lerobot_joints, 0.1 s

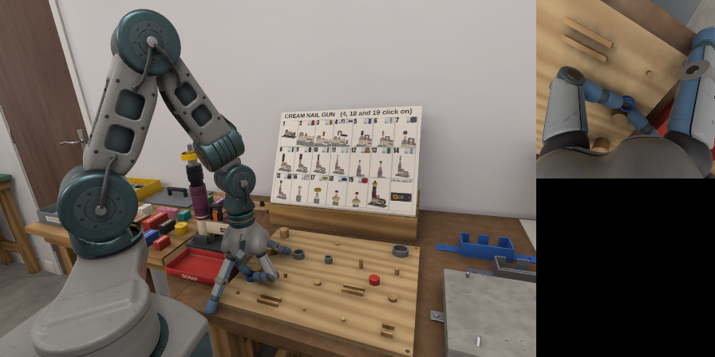R joints -39 77 21 141 1 16 -105, 389 -56 -11, 2 -2 -100, 40 92 -1, 17, tips 0 -18 126, 121 0 141, 0 18 126, -127 0 135. Torso joints 571. Base. Camera -157 -351 446, 88 36 -31, 35 -93 -11
{"j1.pos": -39.0, "j2.pos": 77.1, "j3.pos": 21.2, "j4.pos": 141.0, "j5.pos": 0.5, "j6.pos": 16.3, "j7.pos": -104.6, "grip.pos": 11, "thumb_x.pos": 0.0, "thumb_y.pos": -18.1, "thumb_z.pos": 126.2, "index_x.pos": 121.0, "index_y.pos": 0.0, "index_z.pos": 140.9, "middle_x.pos": 0.0, "middle_y.pos": 18.2, "middle_z.pos": 125.8, "ring_x.pos": -126.8, "ring_y.pos": 0.0, "ring_z.pos": 135.4, "t1.pos": 570.6, "forward.pos": 0.0, "left.pos": 0.0, "turn_left.pos": 0.0}

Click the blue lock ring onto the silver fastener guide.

{"j1.pos": -38.6, "j2.pos": 76.2, "j3.pos": 22.2, "j4.pos": 140.0, "j5.pos": 0.9, "j6.pos": 17.7, "j7.pos": -104.2, "grip.pos": 9, "thumb_x.pos": 0.0, "thumb_y.pos": -17.4, "thumb_z.pos": 125.8, "index_x.pos": 115.0, "index_y.pos": 0.0, "index_z.pos": 146.1, "middle_x.pos": 0.0, "middle_y.pos": 17.3, "middle_z.pos": 125.8, "ring_x.pos": -119.8, "ring_y.pos": 0.0, "ring_z.pos": 142.4, "t1.pos": 570.3, "forward.pos": -0.1, "left.pos": 0.0, "turn_left.pos": 0.0}
